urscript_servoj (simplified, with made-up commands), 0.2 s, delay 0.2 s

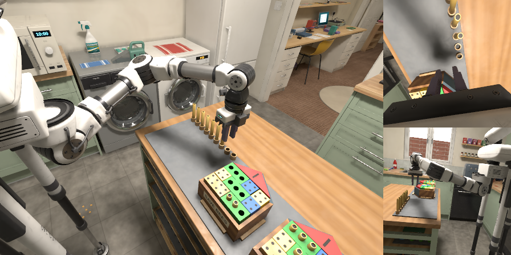R joints -28 106 81 93 73 98 23, 726 -186 149, 0 0 -100, 100 -2 0, 26. Torso joints 607. Base. Camera 316 -536 606, 45 63 -63, 83 -55 4
servoj([-0.4852, 1.8457, 1.4057, 1.6247, 1.2796, 1.7128, 0.4020])
rq_move(194)
set_torso([0.607])
set_base([0.000, 0.000, 0.0000])

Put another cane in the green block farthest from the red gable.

servoj([-0.5641, 1.8221, 1.4232, 1.5235, 1.3221, 1.7264, 0.5878])
set_base([0.000, 0.000, 0.0001])
